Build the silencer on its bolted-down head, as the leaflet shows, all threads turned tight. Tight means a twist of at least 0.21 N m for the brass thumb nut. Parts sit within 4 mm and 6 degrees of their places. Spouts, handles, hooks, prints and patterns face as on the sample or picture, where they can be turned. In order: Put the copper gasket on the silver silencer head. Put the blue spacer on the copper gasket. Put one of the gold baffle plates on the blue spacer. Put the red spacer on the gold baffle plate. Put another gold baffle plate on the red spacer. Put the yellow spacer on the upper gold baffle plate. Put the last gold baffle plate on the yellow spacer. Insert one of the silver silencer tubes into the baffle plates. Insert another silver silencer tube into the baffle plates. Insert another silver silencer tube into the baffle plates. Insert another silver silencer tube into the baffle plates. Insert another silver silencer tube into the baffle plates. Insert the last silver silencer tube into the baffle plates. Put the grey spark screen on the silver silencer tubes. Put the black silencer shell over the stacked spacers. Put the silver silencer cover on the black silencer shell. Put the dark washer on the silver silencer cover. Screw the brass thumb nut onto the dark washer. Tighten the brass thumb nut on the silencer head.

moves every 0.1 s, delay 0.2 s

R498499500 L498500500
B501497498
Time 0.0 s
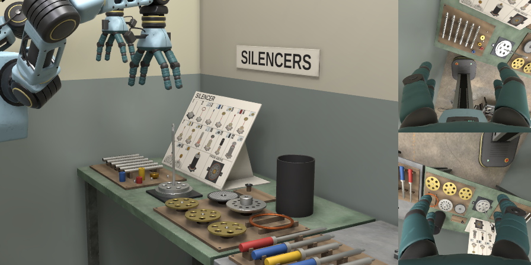C511 R469536607500600500425500566112t519434631i519566631m481566631r481434631e420495549 L429527721500600500575500433112t519566631i519434631m481434631r481566631e359497702

B504490493
B508479486
B512469478
R504502497 B515459472
B518452466
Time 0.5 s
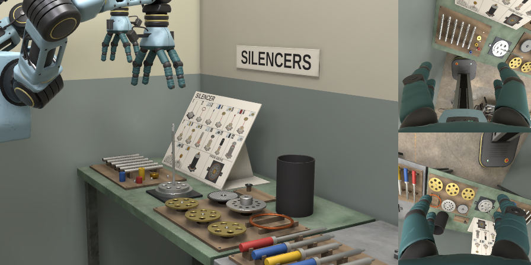C511 R475535600500600500427500569112t519434631i519566631m481566631r481434631e425495544 L439527715500600500572500431112t519566631i519434631m481434631r481566631e370497699

L500499497 B520446463
B521443460
B521441459
B521442459
B520444461
